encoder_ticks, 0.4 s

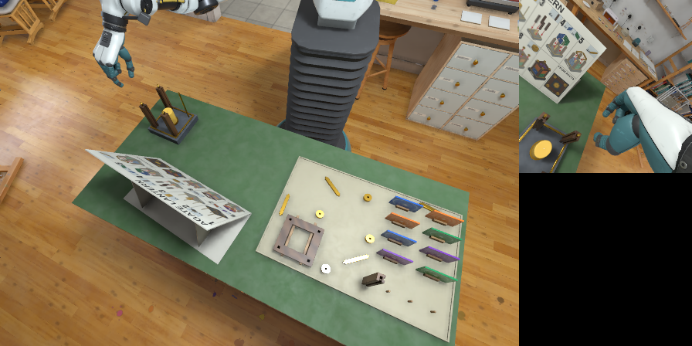R joints 31 65 84 55 -77 6, 487 -624 270, 3 -5 -100, 97 -23 4, 19, tips 15 23 124, 15 70 126, 6 43 74, -10 40 66, -21 39 60. Torso joints 352. Base. Camera 1003 -38 823, -45 -15 -88, -24 97 -4
2400,2789,3005,2676,1167,2113,19,15,23,124,15,70,126,6,43,74,-10,40,66,-21,39,60,352,0,0,2048

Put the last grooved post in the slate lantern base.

2400,2787,3007,2673,1165,2115,19,15,23,124,15,70,126,6,43,75,-10,40,66,-21,39,60,352,19,13,2111
